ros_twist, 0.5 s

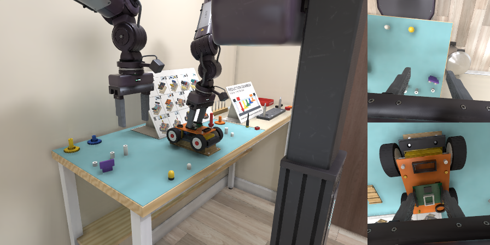R 318 -82 97, 26 4 -96, 0 100 4, 51. L 293 222 182, 0 0 -100, 0 100 0, 67. Base. Camera -207 616 364, 61 -74 -29, -77 -64 1

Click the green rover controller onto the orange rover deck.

right_twist: {linear: {x: 0.000, y: 0.001, z: -0.003}, angular: {x: 0.00, y: -0.01, z: 0.00}}
right_gripper: {position: 0.041}
left_twist: {linear: {x: 0.000, y: 0.000, z: 0.000}, angular: {x: 0.00, y: 0.00, z: 0.00}}
left_gripper: {position: 0.067}
cmd_vel: {linear: {x: 0.000, y: 0.000}, angular: {z: 0.000}}
